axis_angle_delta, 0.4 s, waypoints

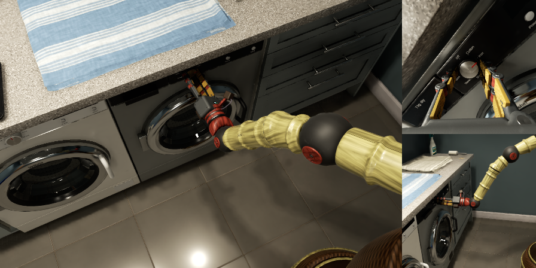R 728 -616 776, 56 -83 0, -58 -39 -71, 50. Camera 566 143 1766, 8 -47 -88, -99 -15 -1

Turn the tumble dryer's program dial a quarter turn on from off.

position: 0.2 0.0 0.1; rotation: -0.23 0.97 0.12 0.1; gripper: 6.6
